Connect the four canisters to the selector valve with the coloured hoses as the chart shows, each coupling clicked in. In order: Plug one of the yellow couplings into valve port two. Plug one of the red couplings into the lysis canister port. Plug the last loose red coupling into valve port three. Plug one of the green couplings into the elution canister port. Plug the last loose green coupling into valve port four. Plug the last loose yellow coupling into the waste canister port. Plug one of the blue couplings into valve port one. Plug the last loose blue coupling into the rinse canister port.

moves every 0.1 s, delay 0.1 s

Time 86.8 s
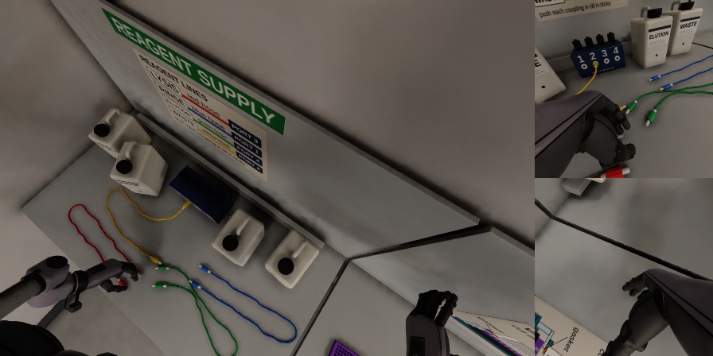C568 R594646226593533513483509598096t515488623i526605624m505606625r484606622l460602603e533615120 L381725248525593472441491420023t514472624i522434625m505434625r489460566l473462559e362606213 E518568

L488499524518506505500
L491500516513504505500
L494500509508502503500
L497500505504501501500
hold
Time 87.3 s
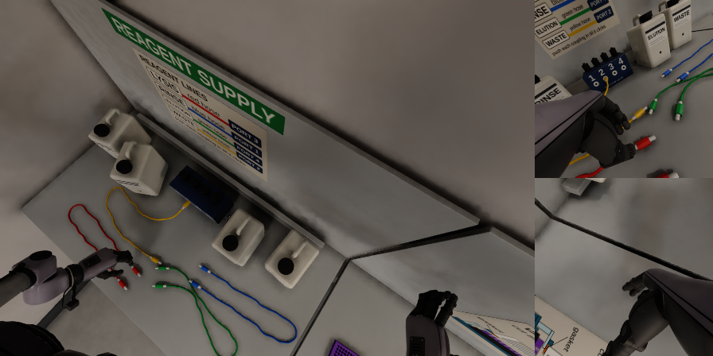C568 R594646226593533513483509598096t515488623i526605624m505606625r484606622l460602603e533615120 L375725258516598494434507425023t514472624i522434625m505434625r489460566l473462559e362607216 E518568

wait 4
L500500499
hold
L500500499
hold
hold
L504507497
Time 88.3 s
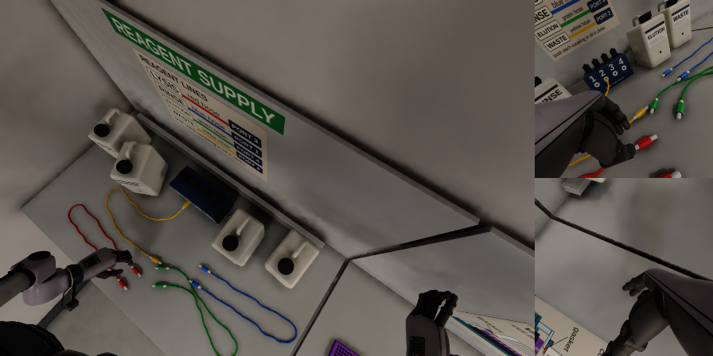C568 R594646226593533513483509598096t515488623i526605624m505606625r484606622l460602603e533615120 L375725258517598495434507425023t514472624i522434625m505434625r489460566l473462559e362607215 E518568

L508514494
L509516494
L506516497
L502514499
L502513499
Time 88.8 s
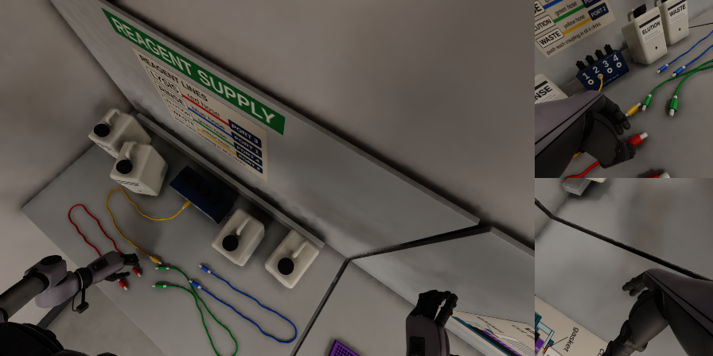C568 R594646226593533513483509598096t515488623i526605624m505606625r484606622l460602603e533615120 L378733256517598495434507425023t514472624i522434625m505434625r489460566l473462559e368615213 E518568

L501510500
L500507500
L500503500
L500501500
Lt501500500
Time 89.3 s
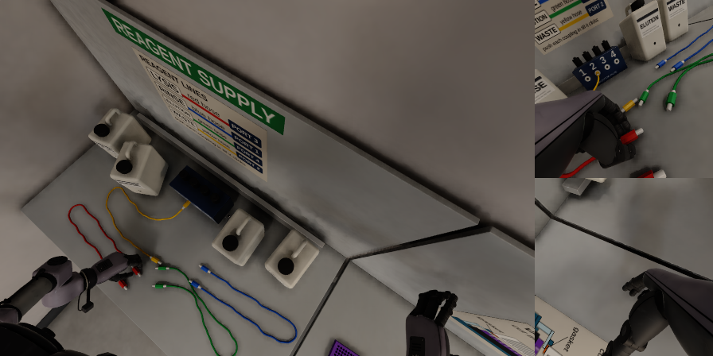C568 R594646226593533513483509598096t515488623i526605624m505606625r484606622l460602603e533615120 L379737256516598495434507425023t515472624i522434625m505434625r489460566l473462559e370619213 E518568

hold
Lt500499500i500502500m500502500
Lt500496500i500505500m500505500
L500501500m500505500
Lt500496500i499505500m500506500
Lt500496500i500505500m500506500
Lt500496500i499505500m500506500
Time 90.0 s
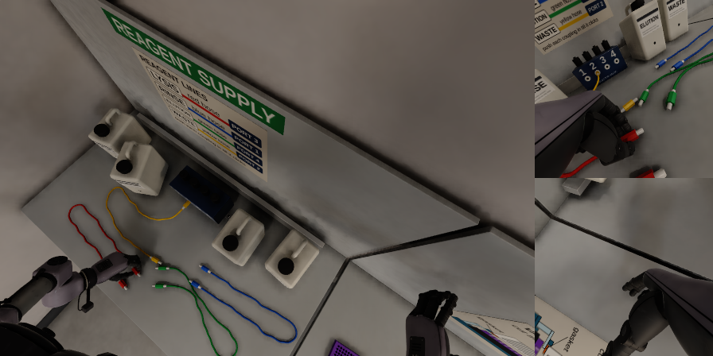C568 R594646226593533513483509598096t515488623i526605624m505606625r484606622l460602603e533615120 L379737256517598495434507425013t515469624i522441626m505441626r489460566l473462559e371619213 E518568

Lt500501500m500500499
Lt501486495i499507497m500507496r500500499l500500499
Lt503471488i499513494m500513493r500500497l500500497
Lt505462481i499518491m500518490
Lr500500497l500500497
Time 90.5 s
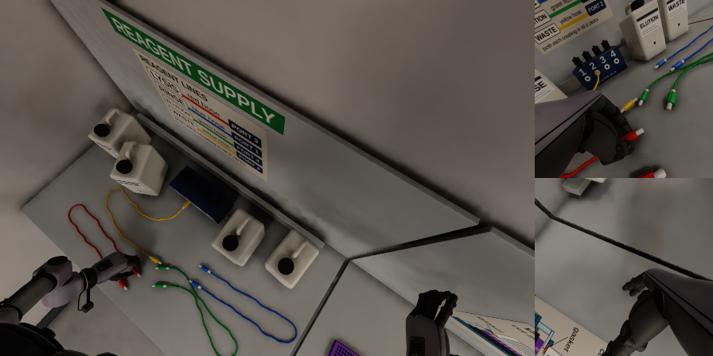C568 R594646226593533513483509598096t515488623i526605624m505606625r484606622l460602603e533615120 L379737256516598495434507425009t515466624i521443625m505443625r489460563l473462557e371619213 E518568

Lt505464482i498519492r500500497l500500498
Ll500500498
L500498500r500500497l500500498
L500488502499499500500
L499479506498498499500i498520491r500499497l500499498
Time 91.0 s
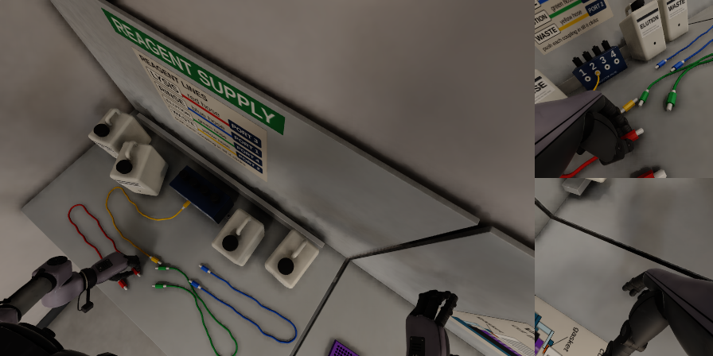C568 R594646226593533513483509598096t515488623i526605624m505606625r484606622l460602603e533615120 L379735256517598494434507425008t515466624i521442625m505443625r489460559l473462554e369616213 E518568

L497480519493495497500
L495485532487492496500
L494488540484490496500r500499499l500499499
L491490539484488498500
L488489540485486500500
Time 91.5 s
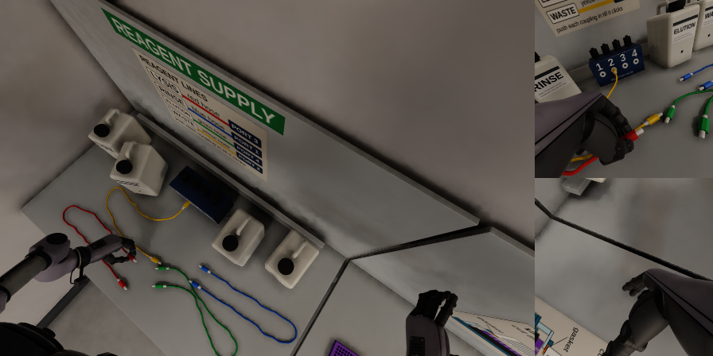C568 R594646226593533513483509598096t515488623i526605624m505606625r484606622l460602603e533615120 L376726272524594475447492416008t515466624i521442625m505443625r488458557l472461552e365613222 E518568

L485488542485485502500r500499499l500499499
L484487542486484503500
L483485542487482504500
L481482544488480506500
L480482542490479507500
